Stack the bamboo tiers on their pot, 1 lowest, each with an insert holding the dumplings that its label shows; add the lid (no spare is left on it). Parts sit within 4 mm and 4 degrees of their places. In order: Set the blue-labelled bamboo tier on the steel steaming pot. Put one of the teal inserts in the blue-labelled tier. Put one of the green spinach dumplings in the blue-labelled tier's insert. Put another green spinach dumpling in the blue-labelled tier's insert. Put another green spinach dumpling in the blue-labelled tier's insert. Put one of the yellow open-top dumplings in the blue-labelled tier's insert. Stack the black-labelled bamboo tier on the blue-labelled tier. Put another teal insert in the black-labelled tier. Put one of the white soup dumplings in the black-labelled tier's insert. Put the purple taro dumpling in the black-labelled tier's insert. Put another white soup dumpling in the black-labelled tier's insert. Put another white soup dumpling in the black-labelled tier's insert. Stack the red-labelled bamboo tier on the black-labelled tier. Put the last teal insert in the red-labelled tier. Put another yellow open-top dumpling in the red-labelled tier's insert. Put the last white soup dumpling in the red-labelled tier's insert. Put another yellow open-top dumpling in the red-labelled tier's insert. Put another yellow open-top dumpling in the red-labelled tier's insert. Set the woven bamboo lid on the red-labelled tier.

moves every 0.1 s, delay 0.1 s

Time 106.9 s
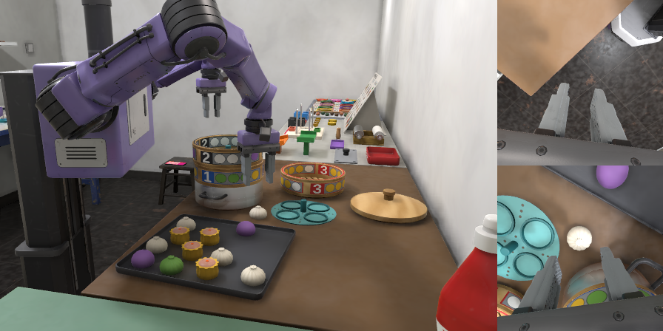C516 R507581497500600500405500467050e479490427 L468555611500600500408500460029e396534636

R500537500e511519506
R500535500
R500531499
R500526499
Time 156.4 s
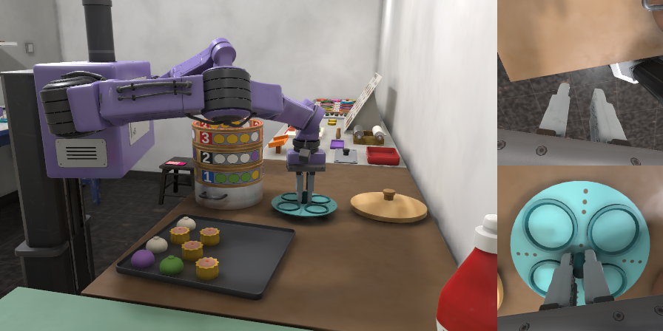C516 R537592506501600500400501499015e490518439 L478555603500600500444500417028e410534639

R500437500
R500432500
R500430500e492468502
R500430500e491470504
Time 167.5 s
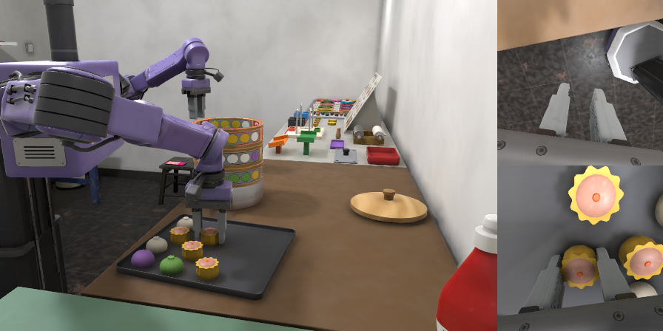C516 R480601458500600500400500506041e442518389 L456555603500600500444500417028e388534639

hold
R500499500
R500493500
R500484500
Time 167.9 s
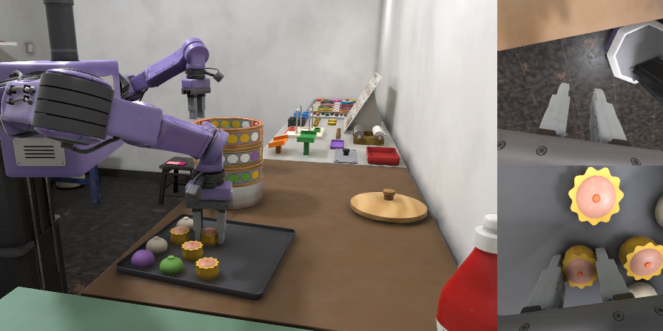C516 R480601458500600500400500506039e442518389 L456555603500600500444500417028e388534639

R500467501500500500497
R501452502500500500496
R502440508500498500500e494476500
R503435515500497500500e499472507
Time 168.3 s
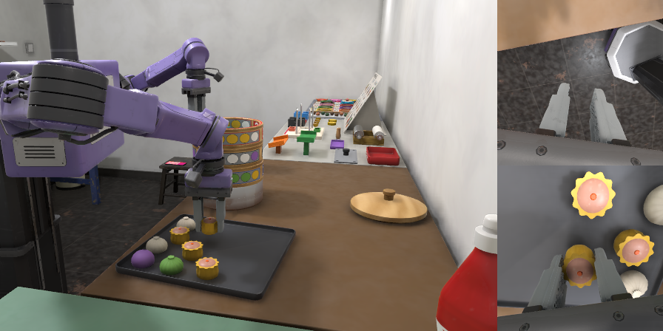C516 R480591458500600500400500506035e441513388 L456555603500600500444500417028e388534639

R504435525500496500500e507471516
R506437533500495500500
R507442540500493500500
R508445544500492500500
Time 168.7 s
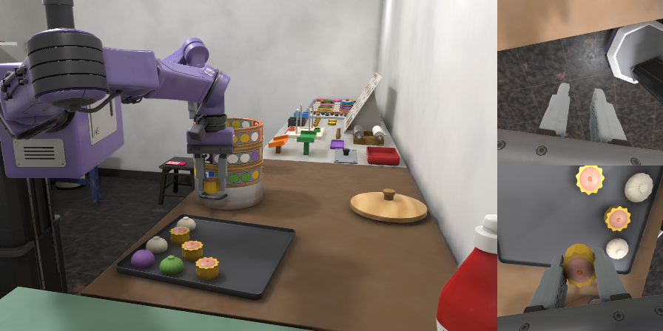C516 R481569465500600500400500502035e442504392 L456555603500600500444500417028e388534639

R509449548500492500500e520470542
R510452551500492501500e520474546
R510457555500491500500e520478550
R511462558500490500500e518480554
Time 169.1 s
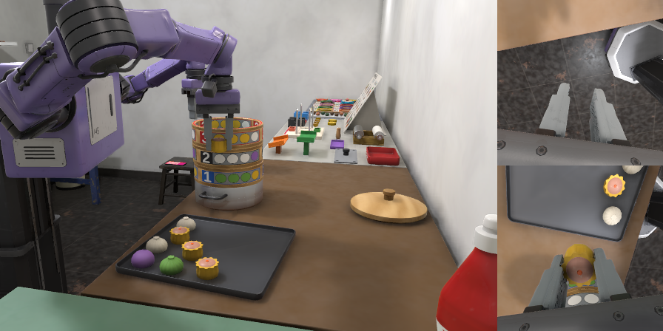C516 R484551481500600500400500493035e448493406 L456555603500600500444500417028e388534639

R511468562501490500500e517485558
R512476564501490500500e516490561
R512488563501490500500e515498561
R512499559501490499500e514505557
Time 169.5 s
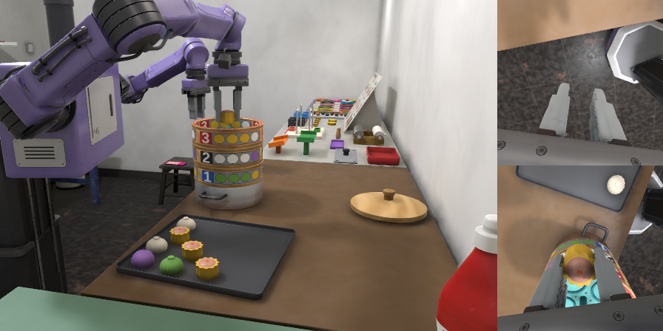C516 R488539502500600500402499481035e454487425 L456555603500600500444500417028e388534639

R509507546501492499500
R506510531501495499500
R503508515
R502504505500499500500
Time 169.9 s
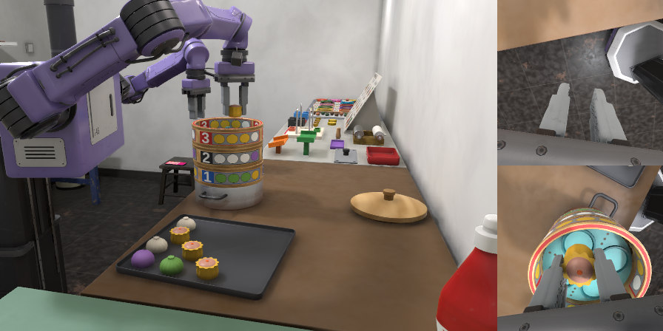C516 R492540519500600500404500471035e458488442 L456555604500600500444500417028e388534639

R501501500
hold
hold
R500511500501500499500
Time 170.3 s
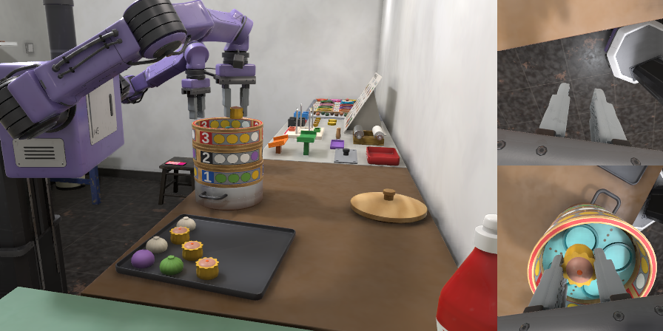C516 R492541521500600500404499471035e459489444 L456555603500600500444500417028e388534639

R499521501
R499530500
R500531500e508515498
R500529500e507514498
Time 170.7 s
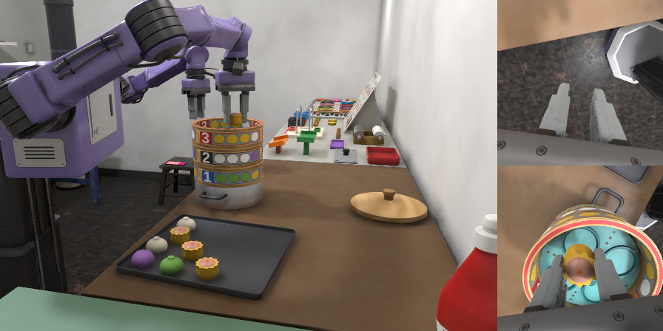C516 R492546521500600500404501470035e460491443 L456555603500600500444500417028e388534639

R500525500e506513499
R500517500e504509499
R500511500
hold
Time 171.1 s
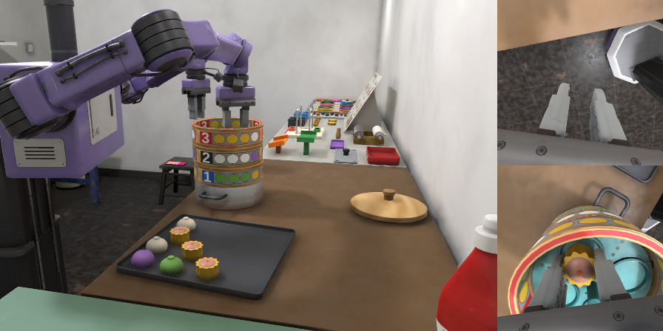C516 R492555521500600500404500470035e462495442 L456555603500600500444500417028e388534639

R500503500500500500515
hold
hold
hold
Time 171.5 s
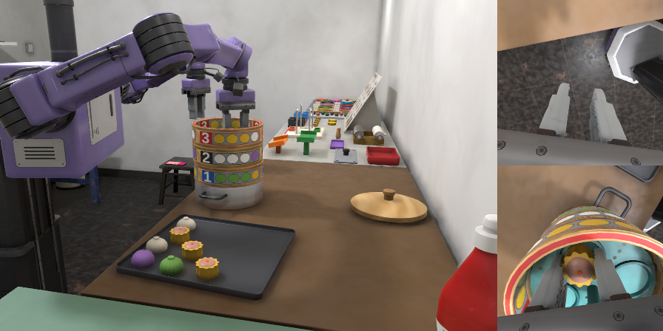C516 R492557521500600500404500471035e462496442 L456555603500600500444500417028e388534639

hold
hold
R500499500
R500493500
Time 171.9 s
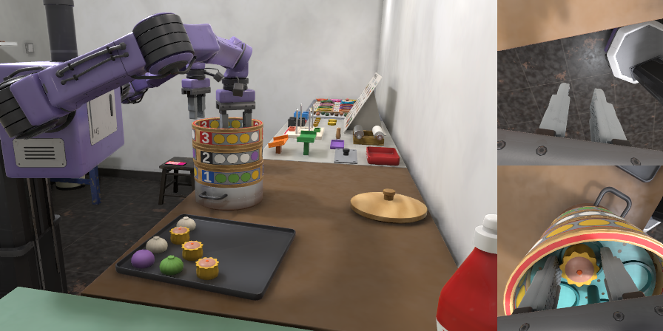C516 R492557521500600500404500471050e462496442 L456555603500600500444500417028e388534639

R499485499
R498471498
R496460495500499500504
R491453486500495500500e489480487
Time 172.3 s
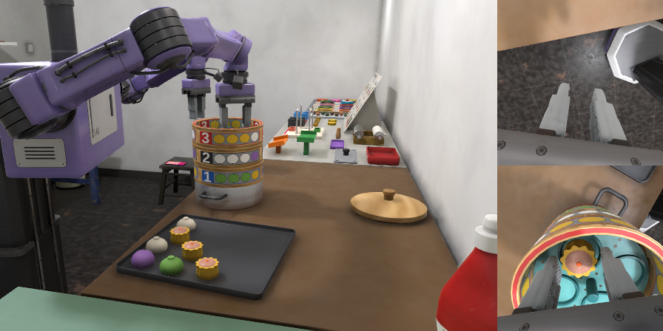C516 R492551521500600500404500470050e461494442 L456555603500600500444500417028e388534639

R484456474500491500500e488482474
R476468460500486500500e488488458
R470482450499483500500e487495447
R467499445499481500500
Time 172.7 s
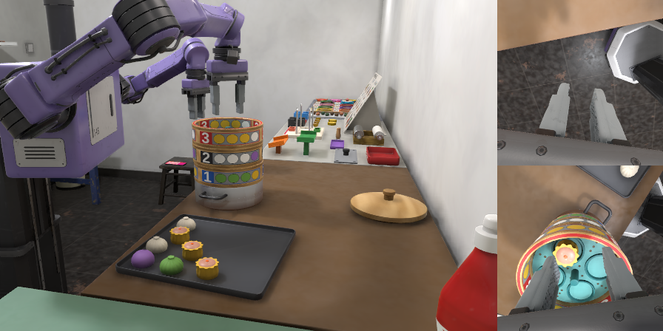C516 R486537512501600501408501460054e457488435 L456555603500600500444500417028e388534639

R466513445499481501500
R468526448499482501500
R471536452499483501500e488527448
R474545457499485501500e490533454
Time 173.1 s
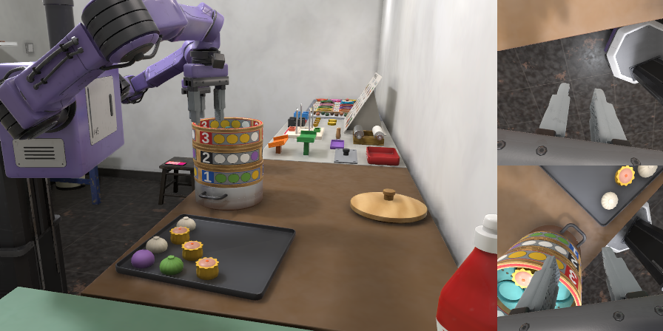C516 R475541494501600501419501441054e452490415 L456555603500600500444500417028e388534639

R477551462500487501500e491537460
R480556468500489501500e492537468
R483559474500491500500e493538474
R486562480499493500500e495536479
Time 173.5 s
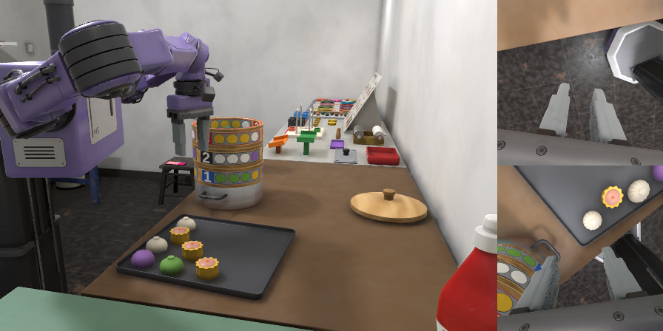C516 R467559481501600501429501429054e449502400 L456555603500600500444500417028e388534639

R489563485499494500500e498538486
R493560490
R496554493500498500500
R498543496500499500500
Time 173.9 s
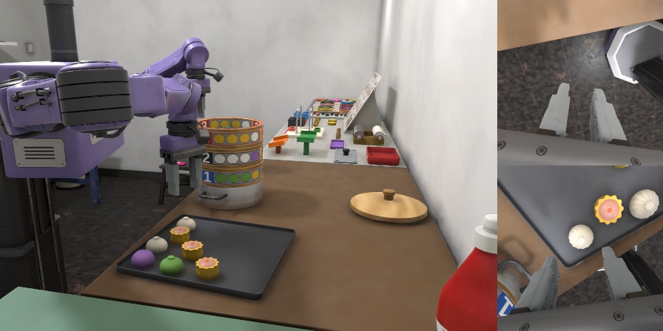C516 R464580476500600500434500425054e448515394 L456555603500600500444500417028e388534639

R499531498
R499517500
hold
R500501500
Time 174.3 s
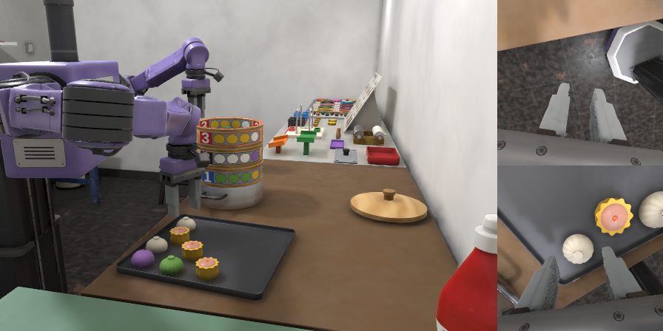C516 R463590475500600500434500425054e448521394 L456555603500600500444500417028e388534639

hold
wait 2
R501506501
R502512502
R502515502
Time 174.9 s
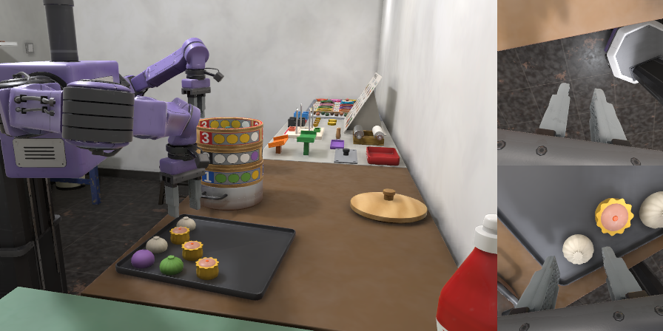C516 R463591475500600500434500425054e448521394 L456555603500600500444500417028e388534639

R501515501e502512501
R500517500e502511501
R500519500e501514502
R499516500e501509501
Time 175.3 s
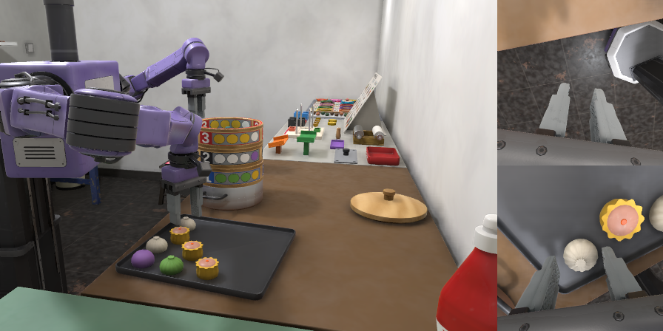C516 R464596476500600500434500425054e449525395 L456555603500600500444500417028e388534639

R499511500
R500505500
hold
hold
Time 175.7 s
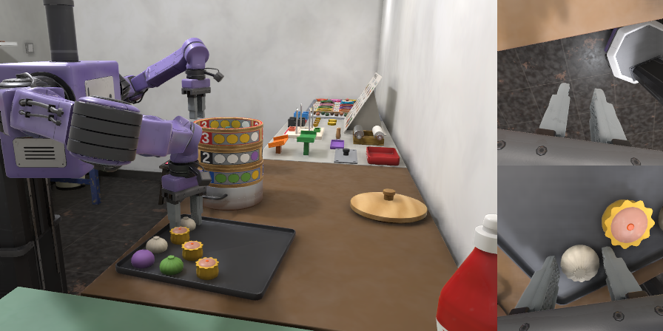C516 R464601476500600500434500425054e450527395 L456555603500600500444500417028e388534639

R500500500500500500497
hold
hold
R500500500500500500497
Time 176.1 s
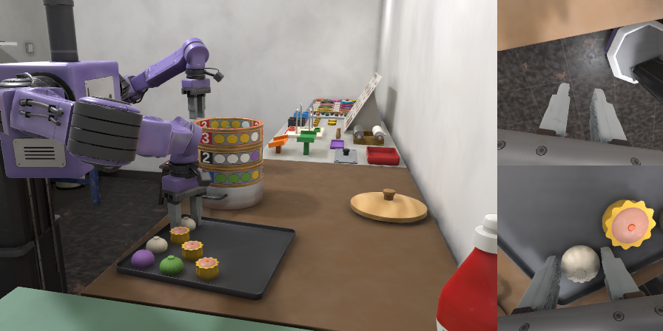C516 R464601476500600500434500425051e450527395 L456555603500600500444500417028e388534639

hold
R500500500500500500497
hold
R500500500500500500497
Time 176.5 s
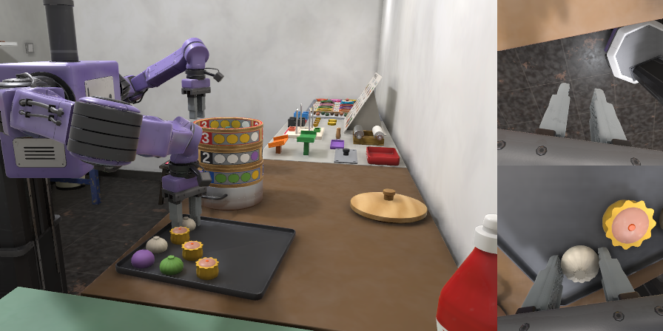C516 R464601476500600500434500425045e450527395 L456555603500600500444500417028e388534639

hold
hold
R500499500
R500493500
R500484500500500500497
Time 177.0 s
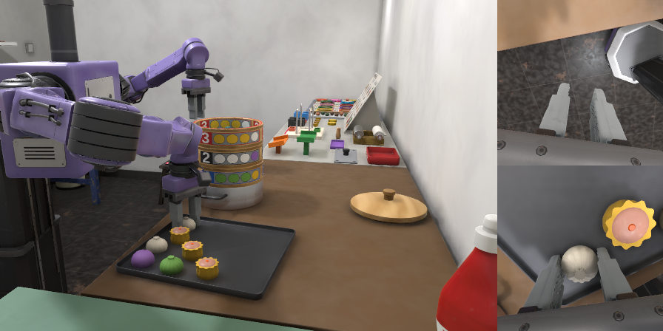C516 R464601476500600500434500425042e450527395 L456555603500600500444500417028e388534639

R500468500500500500496
R500454501500499500500e497476498
R500442503500498500500e497471500
R501436507500496500500e499469504
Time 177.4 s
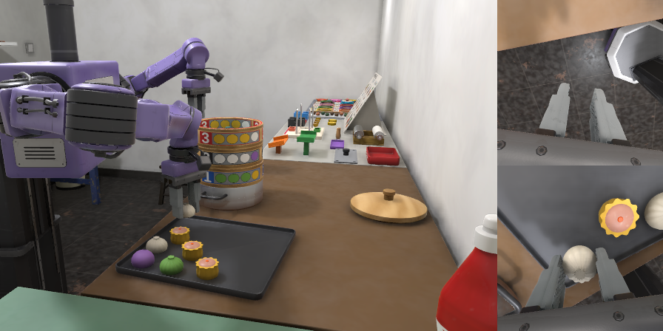C516 R464589476500600500435500424039e449522395 L456555603500600500444500417028e388534639

R502434513500494500500
R504434518500491500500
R505436524500488501500
R506438529500485501500e511467529
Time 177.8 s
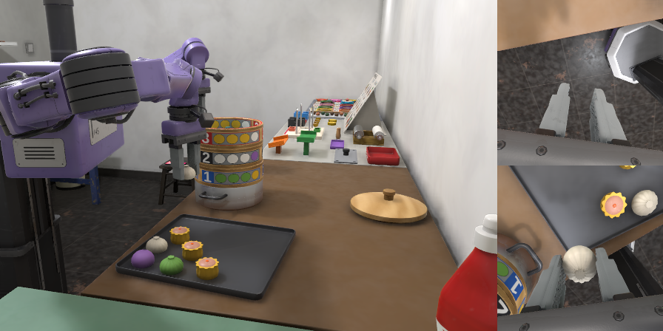C516 R465567480501600500441501420039e449510397 L456555603500600500444500417028e388534639

R507440535500483501500e513469535
R507444539500481500500e514473539
R509449543500479500500e514475544
R509456545500477500500e514480547
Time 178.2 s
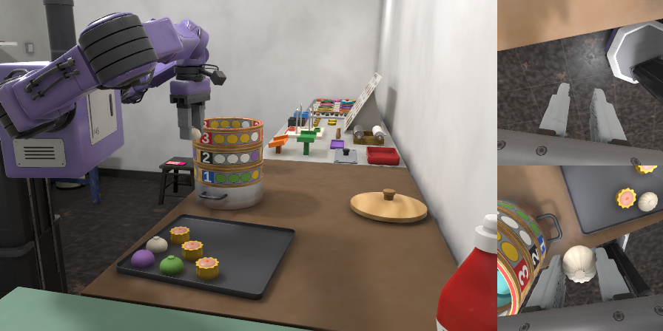C516 R467547492500600500458500409039e453499408 L456555603500600500444500417028e388534639

R509464547500477500500e514486548
R509473547500477500500
R510484547501477500500
R510495546501477500500
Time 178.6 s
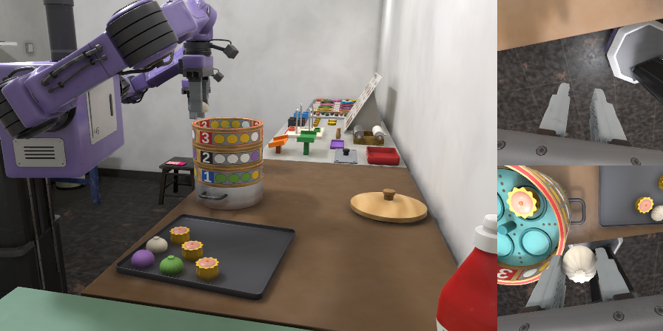C516 R471534508500600499484499401039e458493424 L456555603500600500444500417028e388534639

R510508543501478499500
R509518539500480499500e513521539
R507522530500485499500
R505520521501490500500
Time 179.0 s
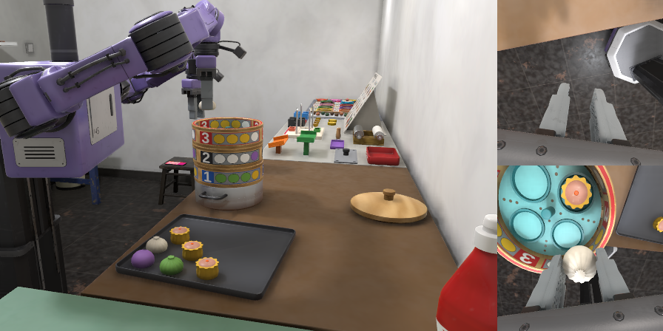C516 R474537523500600499510499401039e462496440 L456555603500600500444500417028e388534639

R503513510
R501506503501498500500
R500501500
hold
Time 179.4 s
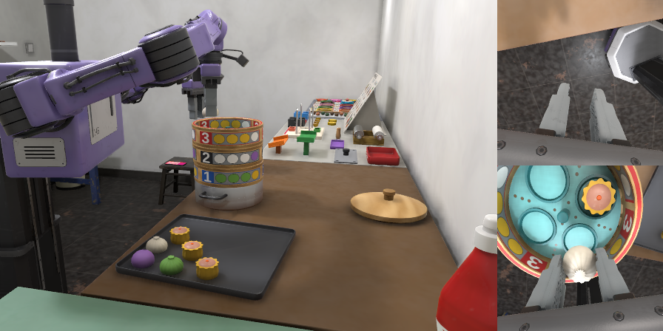C516 R475541527500600500517500401039e464501445 L456555603500600500444500417028e388534639

hold
R500511500500500499500
R500522500
R500531499
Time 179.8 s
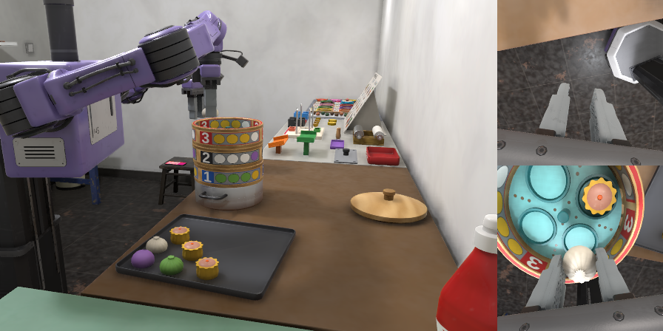C516 R475542527500600500517500401039e464501445 L456555603500600500444500417028e388534639

R501531499e506521498
R501528499e505520497
R500524500e504517498
R500517500e503513499
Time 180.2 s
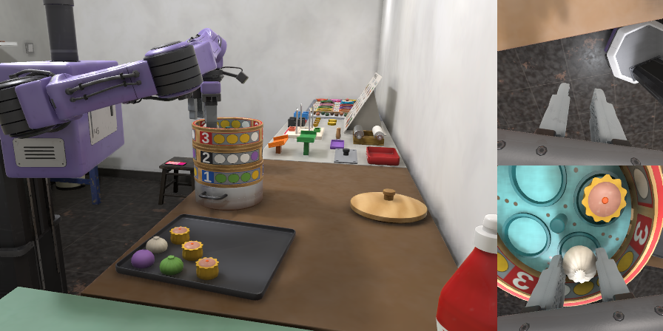C516 R475553527501600500517500401039e466508444 L456555603500600500444500417028e388534639

R499512500e502508500
R500506500
R500503500500500500511
hold
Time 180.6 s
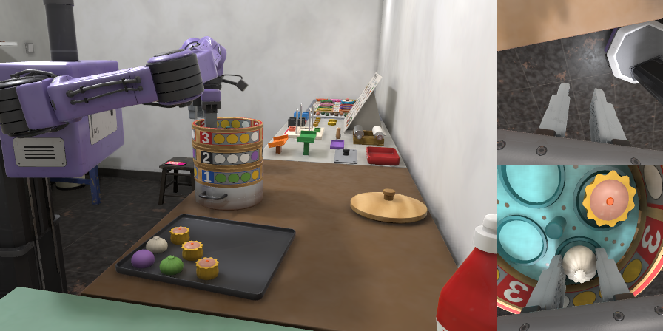C516 R475557527501600500517500401044e467511444 L456555603500600500444500417028e388534639

R500499500
R500493500
R500484499
R500469497
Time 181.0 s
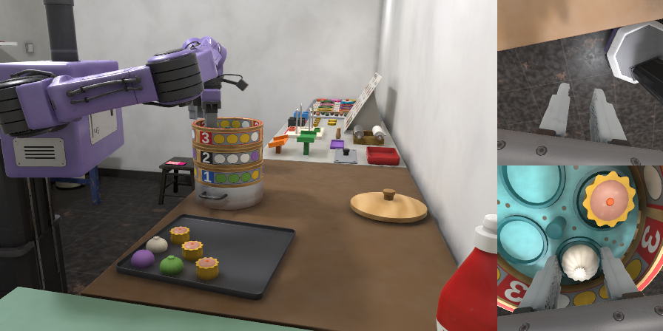C516 R475556527501600500517500401050e467511444 L456555603500600500444500417028e388534639

R499458493500500500504e493474497
R499455482e492474486
R498461468e492480473
R498477451e492489456
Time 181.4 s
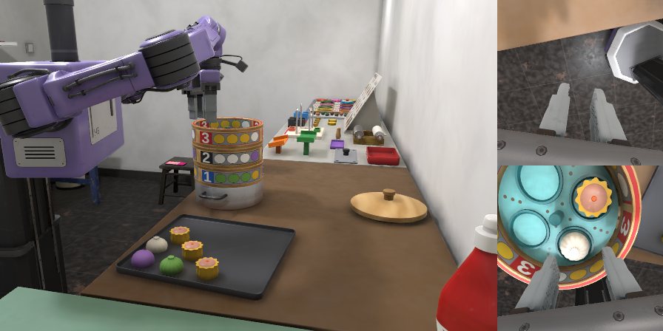C516 R475543524501600500517500401054e465503442 L456555603500600500444500417028e388534639

R498491439500499500500e491500445
R499506433
R499516432
R498524433
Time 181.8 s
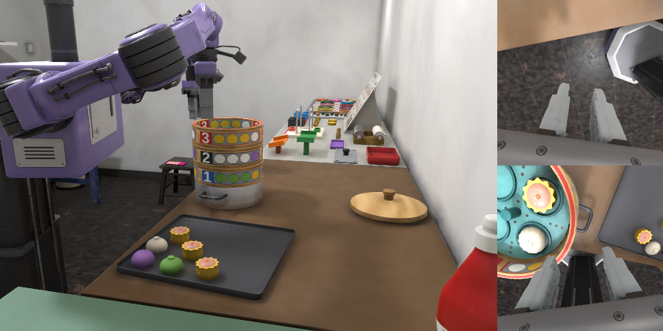C516 R474539504501600501518501402054e462502425 L456555603500600500444500417028e388534639

R498528435499499501500e478527440
R498532436e474531444
R498535438e470534447
R498539439
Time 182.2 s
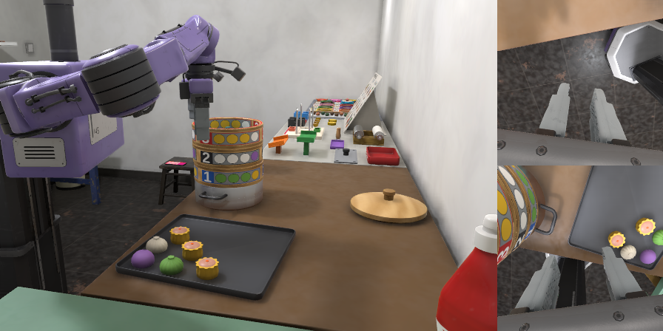C516 R474549482501600501518501402054e454510404 L456555603500600500444500417028e388534639

R498541441
R498544443499499500500
R498545445
R498548449
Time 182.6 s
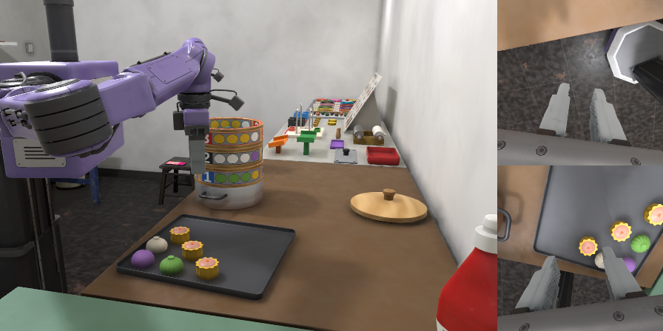C516 R473563462501600501519501402054e441521387 L456555603500600500444500417028e388534639

R499550452
R499552459
R499550467
R499542479e480513493
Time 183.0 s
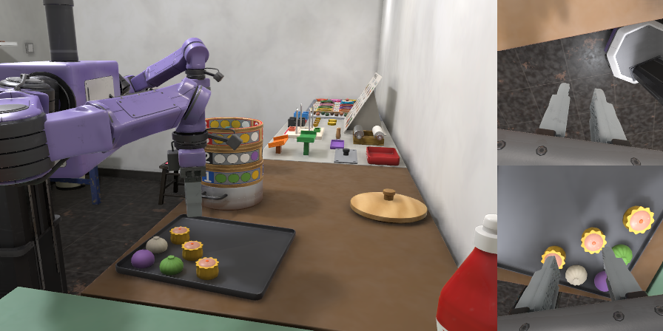C516 R473580446501600500519500402054e425528378 L456555603500600500444500417028e388534639

R500530489e490510497
R500517496
hold
hold
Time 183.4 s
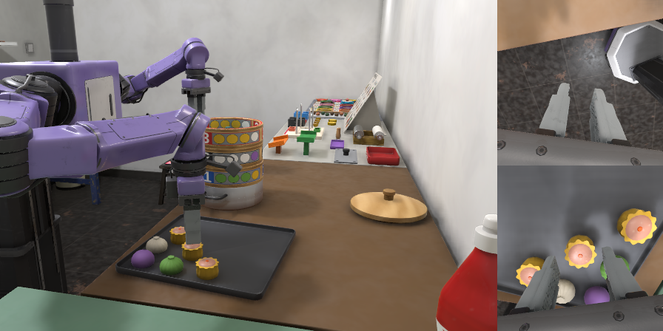C516 R472590441501600500519500402054e420531376 L456555603500600500444500417028e388534639

hold
R499510500500499501500
R499520500
R499526500
R500524500
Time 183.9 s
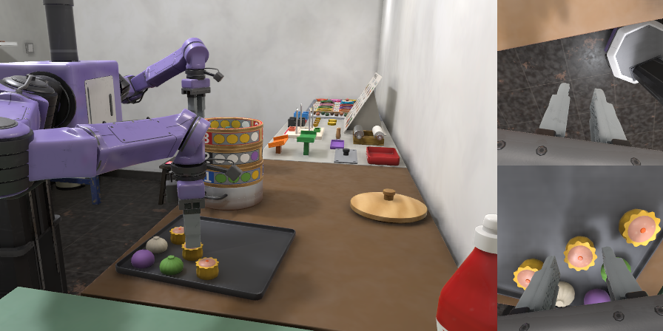C516 R472593441500600500520500402054e420532376 L456555603500600500444500417028e388534639

R499518500
R499511500
R500505500
R500502500
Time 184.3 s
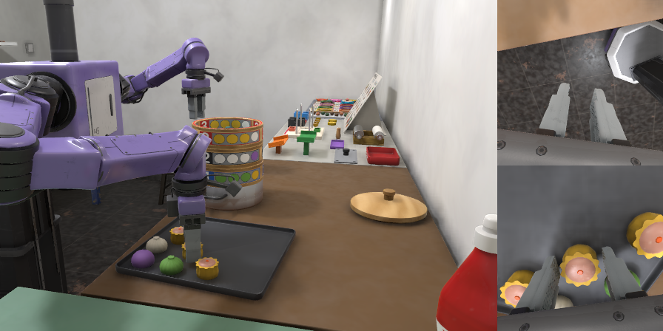C516 R472600442500600500520500402054e421534376 L456555603500600500444500417028e388534639

hold
R500500500500500500497
R500500500500500500496
hold
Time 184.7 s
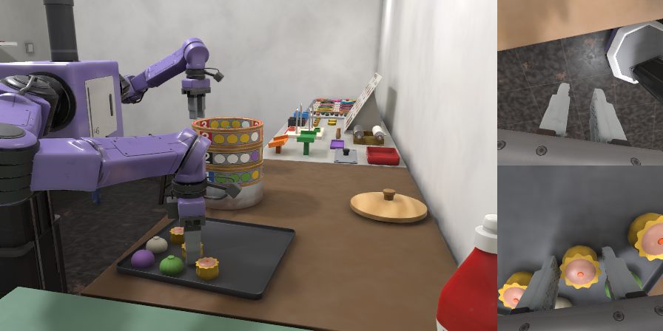C516 R472601442500600500520500402051e421534376 L456555603500600500444500417028e388534639

R500500500500500500497
hold
R500500500500500500497
hold
